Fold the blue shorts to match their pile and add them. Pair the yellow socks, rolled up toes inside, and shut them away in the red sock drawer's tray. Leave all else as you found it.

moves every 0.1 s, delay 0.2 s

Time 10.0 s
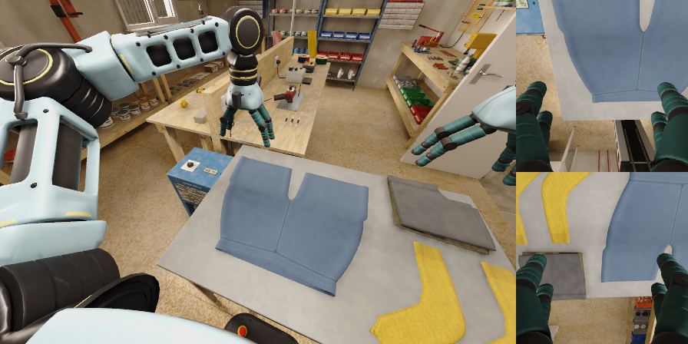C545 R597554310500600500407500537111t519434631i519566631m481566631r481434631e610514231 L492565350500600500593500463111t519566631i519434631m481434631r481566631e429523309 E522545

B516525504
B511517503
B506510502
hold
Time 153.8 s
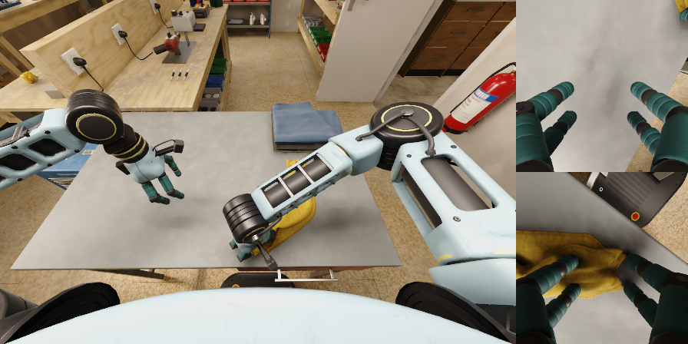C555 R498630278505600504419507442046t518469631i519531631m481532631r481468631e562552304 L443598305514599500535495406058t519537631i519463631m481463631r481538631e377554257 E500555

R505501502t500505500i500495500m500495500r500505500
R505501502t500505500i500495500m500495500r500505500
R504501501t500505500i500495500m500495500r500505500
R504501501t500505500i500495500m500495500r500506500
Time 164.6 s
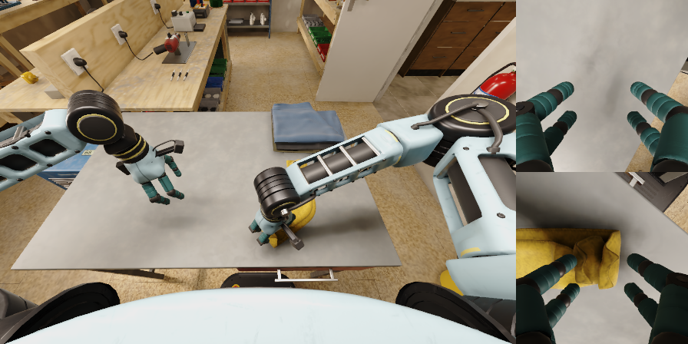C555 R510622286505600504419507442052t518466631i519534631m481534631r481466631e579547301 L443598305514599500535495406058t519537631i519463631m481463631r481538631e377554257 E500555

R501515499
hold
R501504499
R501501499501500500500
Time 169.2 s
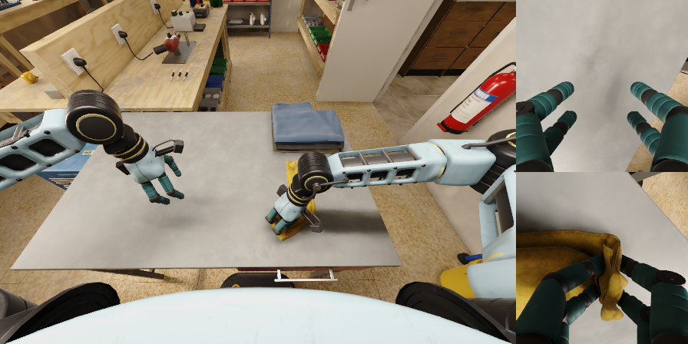C555 R516626290473594480424467444003t518499629i519518630m481512631r481492630e602553289 L443598305514599500535495406058t519537631i519463631m481463631r481538631e377554256 E500555

R508497505490501514500r500536472
R508498504491500512500
R507498504492500511500
R506499503494500509500
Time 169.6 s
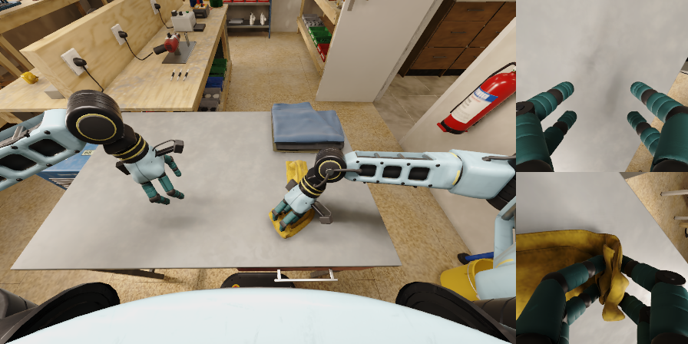C555 R518624292457585469431447450002t518499629i519518630m481512631r481493630e610556282 L443598305514599500535495406058t519537631i519463631m481463631r481538631e377554256 E500555

R505499503495501508500
R504500502496500506500
R504500502497500505500
R503500501498500503500
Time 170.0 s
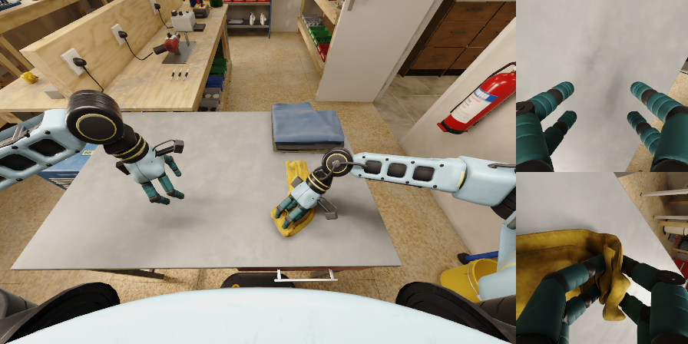C555 R520624294448577463438436455002t518499629i519518630m481512631r481493629e612558278 L443598305514599500535495406058t519537631i519463631m481463631r481538631e377554256 E500555

hold
hold
hold
hold
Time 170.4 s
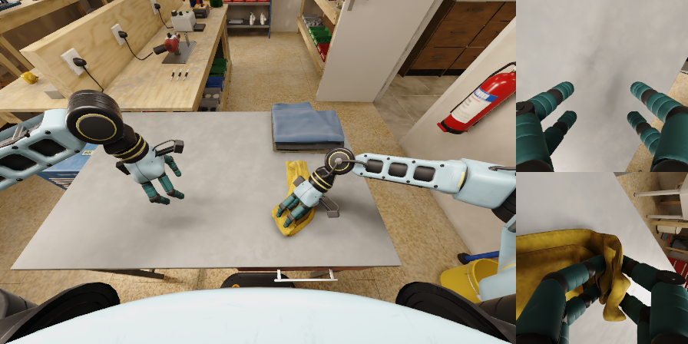C555 R521624294446574461440433456002t518499629i519518630m481512632r481493629e613559277 L443598305514599500535495406058t519537631i519463631m481463631r481538631e377554256 E500555

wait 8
R499499498
R498499497500500499500
R496499496501500498500
R496499495502500497500
R494498495503500497500
R493498493503500497500
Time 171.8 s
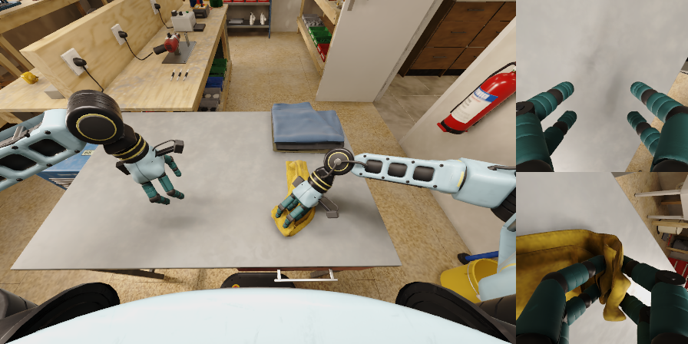C555 R520624294446575461439434456002t518499629i519518630m481512632r481493629e613559278 L443598305514599500535495406058t519537631i519463631m481463631r481538631e377554256 E500555

R491499492503500496500
R489499491503500495500
R488499491504500495500
R487499490504500495500
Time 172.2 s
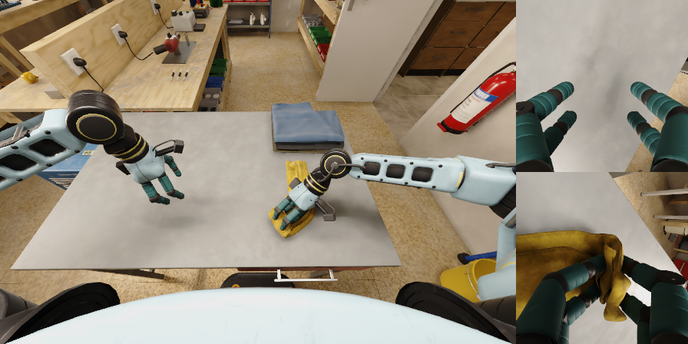C555 R517623291450579464436439453002t518499629i519518630m481512631r481493629e611558280 L443598305514599500535495406058t519537631i519463631m481463631r481538631e377554257 E500555

R486500489504500495500
R486502489504500495500e488493514
R487504490503500495500e487495514
R488505491503500496500
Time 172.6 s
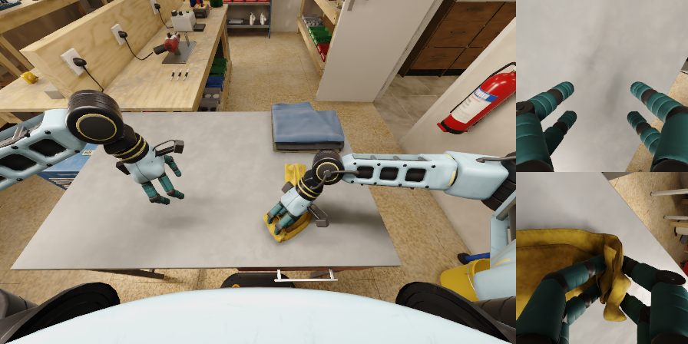C555 R513623288456584468432445450002t518499629i519518630m481512631r481493629e607557284 L443598305514599500535495406058t519537631i519463631m481463631r481538631e377554257 E500555

R490505492502500497500
R492505493502500497500
R493504494
R495503495502500498500
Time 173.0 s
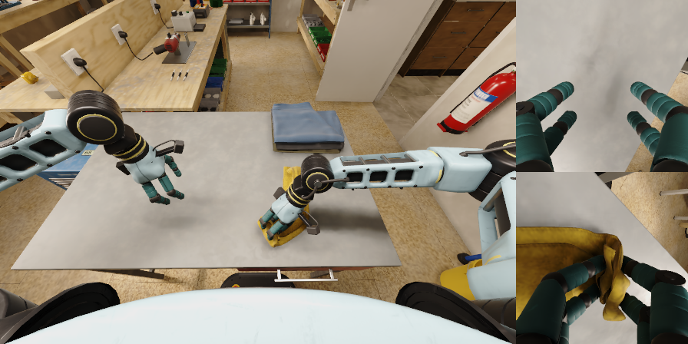C555 R509626285460587471430451449002t518499629i519518630m481512631r481493629e603556288 L443598305514599500535495406058t519537631i519463631m481463631r481538631e377554256 E500555

R497502497
R499501498
hold
hold
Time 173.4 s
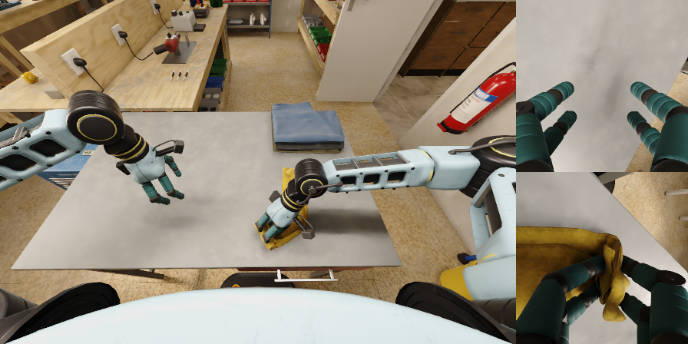C555 R507627284462588472429453448002t518499629i519518630m481512631r481493629e601556289 L443598305514599500535495406058t519537631i519463631m481463631r481538631e377554256 E500555

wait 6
R502499500t500517489i500468482m500465476r500530479
R503499501501500499500t500495499i500488495m500488492r500507495
R503498501t500473503i500512501m500517500r500478502
R503498501501500498500t500468503i500521502m500526500r500470502
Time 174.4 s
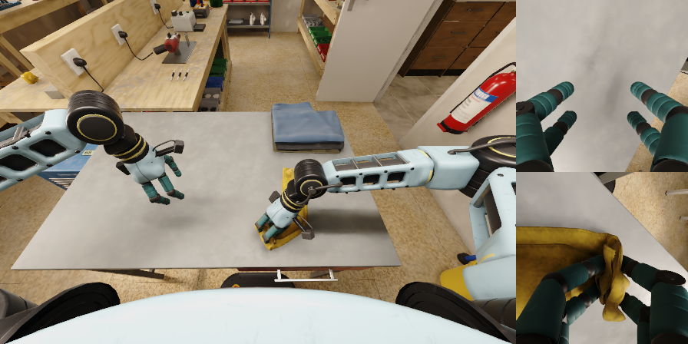C555 R507627284462588473429453448003t518498629i519518630m481512631r481493629e601556290 L443598305514599500535495406058t519537631i519463631m481463631r481538631e377554256 E500555

R502497500501500498500t501466501i500526502m500529500r500468501
R502497500501500498500t500483499i500515500m500517499r500482499
R502497500t500492499i500505500m500506500r500494500
R503498501501500499500t500498499r500499500
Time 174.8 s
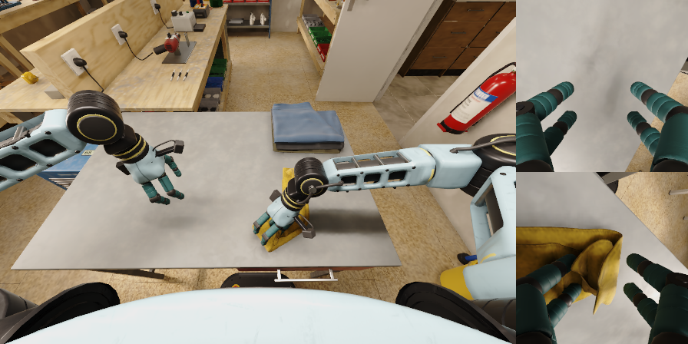C555 R508626285464589474428455447057t519463632i519537631m481536631r481464631e601556290 L443598305514599500535495406058t519537631i519463631m481463631r481538631e377554256 E500555

R503498501501500499500t501500500i500498500m500498500r500502500
R503497501502500498500t500507500i500491499m500490499r500509499
Rt500512499i500483498m500483498r500517498
R502497500501500498500t500513498i500482497m500482497r500518497
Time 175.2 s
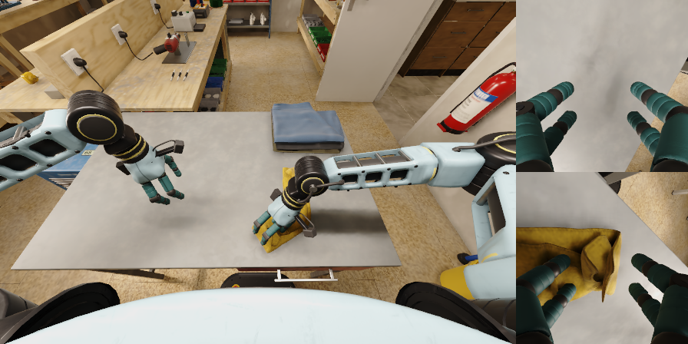C555 R509625286466590475427457447059t519461631i519537631m481537631r481464631e601554290 L443598305514599500535495406058t519537631i519463631m481463631r481538631e377554256 E500555

R502498500501500498500t500496501i500507501m500507501r500493501
R502498500t500492501
R502498500502500499500
R502497501502500499500t500497500i500506500m500506500
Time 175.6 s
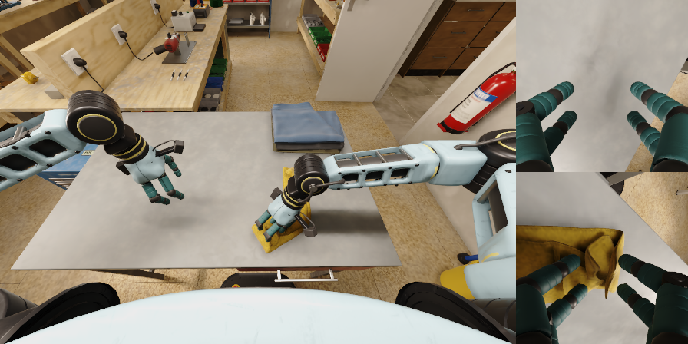C555 R510624286468591476426460446045t519467631i519529631m481529630r481472630e601554290 L443598305514599500535495406058t519537631i519463631m481463631r481538631e377554256 E500555

R502497501501500498500
R502497500501500498500
R503496500
R503494501
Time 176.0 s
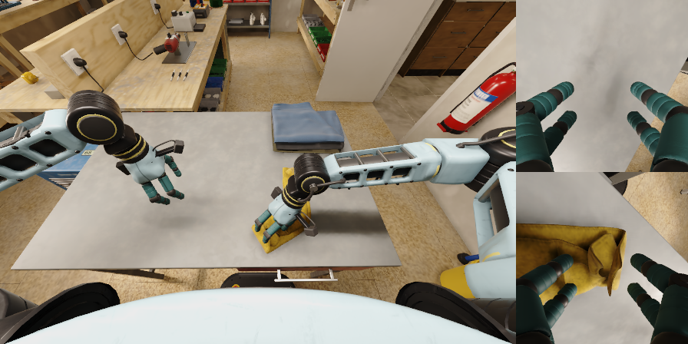C555 R510624286469592477425462446059t519462631i519538631m481538631r481462631e601553290 L443598305514599500535495406058t519537631i519463631m481463631r481538631e377554256 E500555

R504489501
R505485502
R505483502
R505483503
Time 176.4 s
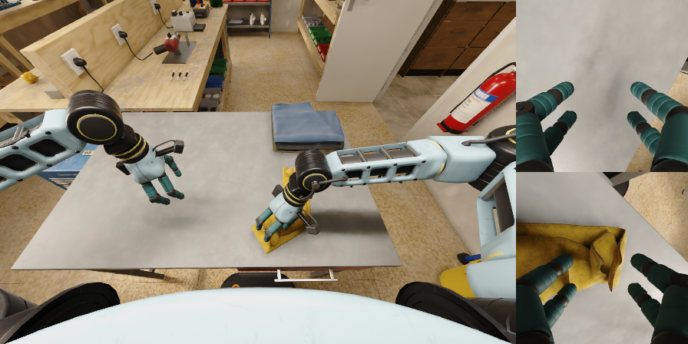C555 R511621287470593478425463445059t519462631i519538631m481538631r481462631e601552290 L443598305514599500535495406058t519537631i519463631m481463631r481538631e377554256 E500555

R505486502
R504489502
hold
hold
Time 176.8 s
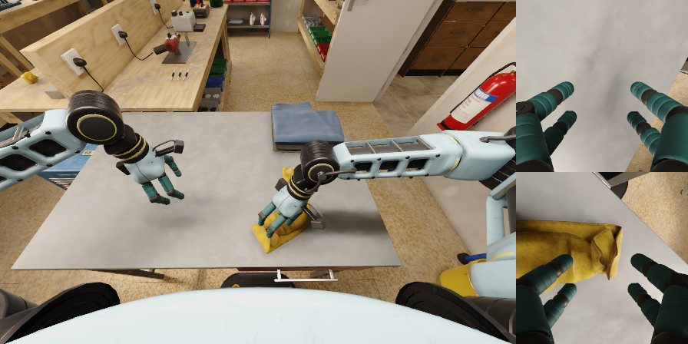C555 R513615288470593478425463445059t519462631i519538631m481538631r481462631e604549288 L443598305514599500535495406058t519537631i519463631m481463631r481538631e377554256 E500555

R500499499
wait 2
R499499497501500499500t500505500i500495500m500495500r500505500
R497498496502501498500
R495498494503501496500t500505500i500495500m500495500
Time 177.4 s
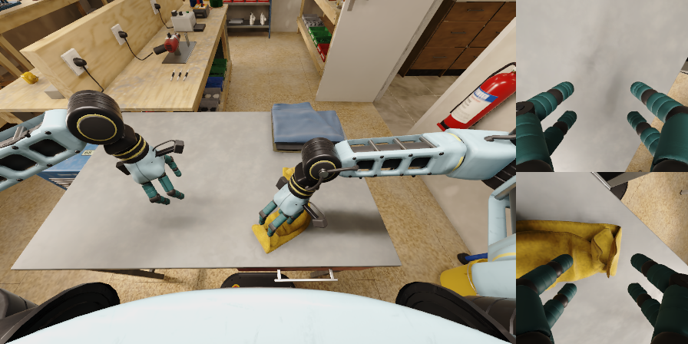C555 R513615288470593478425463445059t519462631i519538631m481538631r481462631e604549288 L443598305514599500535495406058t519537631i519463631m481463631r481538631e377554256 E500555

R494498493503501495500t500505500i500495500m500495500r500505500
R493498492504500495500t500505500i500495500m500495500r500505500
R492498492504501494500t500503499i500496499r500505499
R490498491505501493500t500512497i500482495m500482495r500519495e478488514
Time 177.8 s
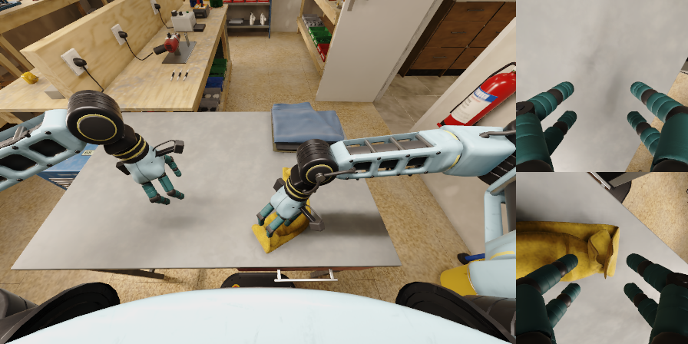C555 R512614287473594481423467445048t519468631i519533631m481533631r481467631e601547290 L443598305514599500535495406058t519537631i519463631m481463631r481538631e377554256 E500555

R488499490506501492500t500504500i500493499m500493499r500507499
R486500488507501491500t500498501i500502501m500502501r500498501
R484500487507501490500r500492502
R481503487508502488500
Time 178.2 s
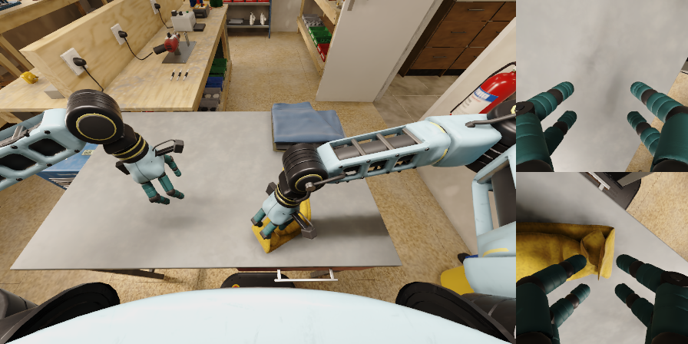C555 R508613284481597487420477444027t519477629i519521629m481521629r481480629e593543295 L443597305514599500535495406058t519537631i519463631m481463631r481538631e377554257 E500555

R480507487509502487500
R482509489508502488500m500501500e451518514
R486509491507500490500e468560508 Le500499500
R490509493506500492500e480608495
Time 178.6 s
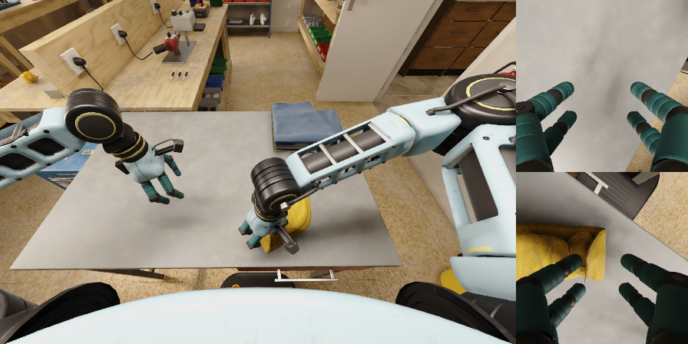C555 R502614280495600496417494444039t519472631i519528631m481528631r481473631e576539301 L443597305514599500535495406058t519537631i519463631m481463631r481538631e377554257 E500555

R495513496506502492500e483604486
R498518497506504492500e480571484
R500521498506503492500e482535489
R501520499506502493500e488515495
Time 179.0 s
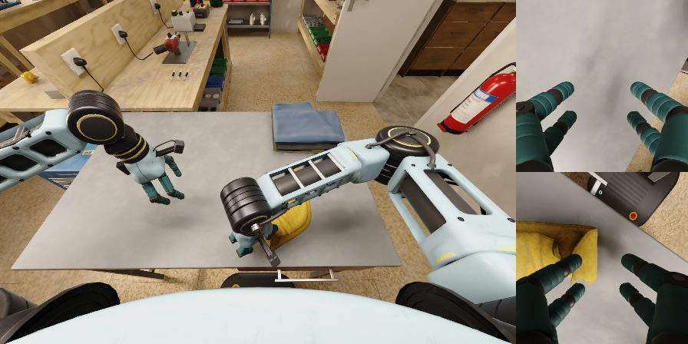C555 R498618278507600504417508445040t519472631i519528631m481528631r481472631e567567301 L443598305514599500535495406058t519537631i519463631m481463631r481538631e377555257 E500555

R505518502504501495500e496508497
R509514504503500497500
R512511505502500498500
R512508506
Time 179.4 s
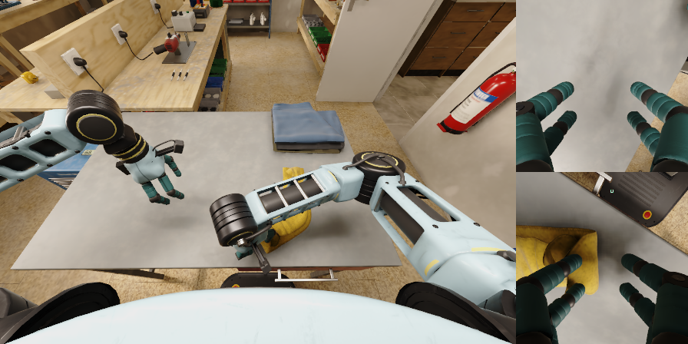C555 R499625279516598510416519448040t519472631i519528631m481528631r481472631e562576298 L443598305514599500535495406058t519537631i519463631m481463631r481538631e378555257 E500555

R511506505
R510505505
R509503504
R508502503
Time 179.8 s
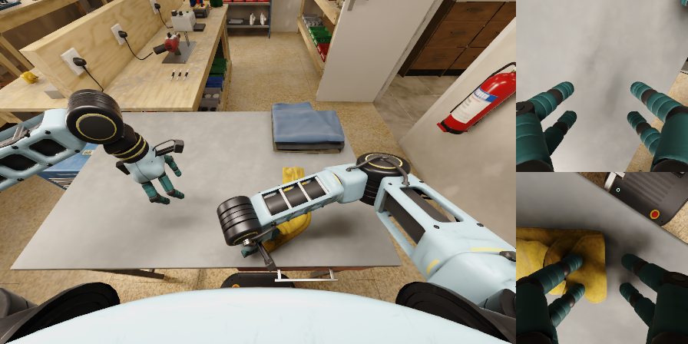C555 R502628281518598511417521449040t519472631i519528631m481528631r481472631e565576298 L443598305514599500535495406058t519537631i519463631m481463631r481538631e377554257 E500555

R507501503
R506501502
R505501502
R505501502
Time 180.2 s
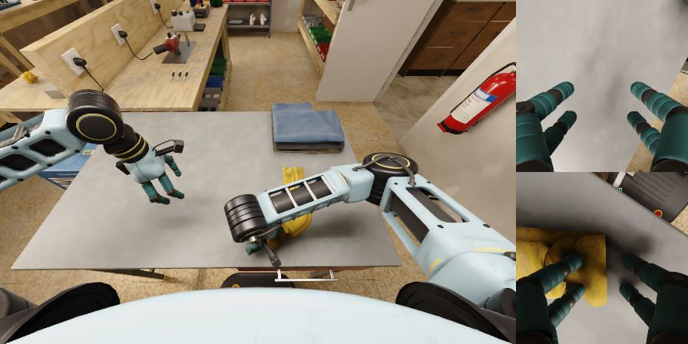C555 R505629282518598511417521449040t519472631i519528631m481528631r481472631e568576298 L443598305514599500535495406058t519537631i519463631m481463631r481538631e377554257 E500555

hold
hold
Rr500499500
hold
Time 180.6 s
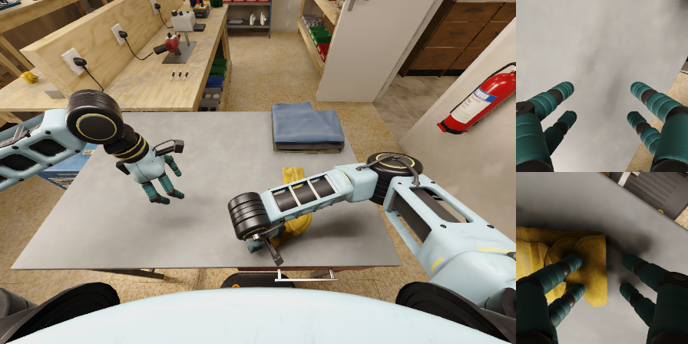C555 R506629283517598511417521449040t519472631i519528631m481528631r481472631e570576298 L443598305514599500535495406058t519537631i519463631m481463631r481538631e377555257 E500555

hold
Rt499500501
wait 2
Ri500499500
hold
Rt501500500
Rt501500499
Rt501506499i500495500m500495500r500505500
R503501500
R504502501t500505500i500495500m500495500r500505500
R504502501t500505500i500495500m500495500r500505500
R504502501t500504500i500495500m500495500r500505500
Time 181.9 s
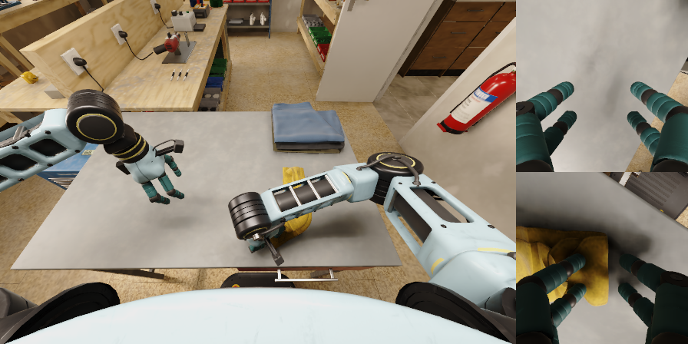C555 R506629283518598511417521449032t519476631i519525631m481525631r481475631e570576298 L443598305514599500535495406058t519537631i519463631m481463631r481538631e377555257 E500555

R505502501t500504500i500495500m500495500r500505500
R505502501t500504500i500495500m500495500r500505500
R505502501t500504500i500495500m500495500r500505500
R504502501t500504500i500495500m500495500r500505500
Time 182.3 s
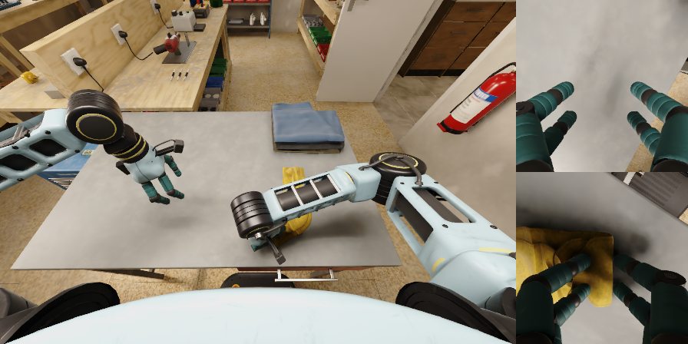C555 R507630284518598511417521449021t519482631i519519631m481520631r481480631e571575298 L443598305514599500535495406058t519537631i519463631m481463631r481538631e377554257 E500555

R504502502t500504500i500495500m500495500r500505500
R504502502t500504501i500495500m500495500r500505500
R505502502i500495500m500495500r500505500
Rt500504500i500495500m500495500r500505500
